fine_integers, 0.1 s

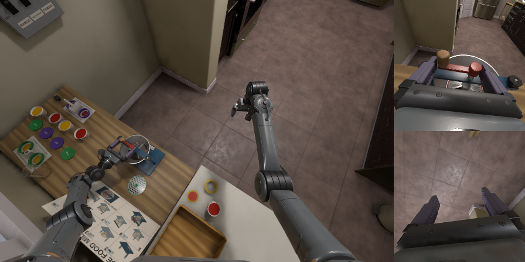R 608 -220 315, 0 0 -100, 0 100 0, 94. L 454 413 179, 82 -46 -34, -50 -87 -2, 94. Base. Camera 216 2 1057, 36 2 -93, 4 -100 0
60832,-22001,31482,0,-31415,-6,9400,45410,41298,17882,22870,-6246,16076,9400,0,0,0

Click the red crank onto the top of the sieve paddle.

60831,-21999,31477,0,-31416,-6,9400,45514,41206,19276,22805,-6165,16077,9400,1,9,-1
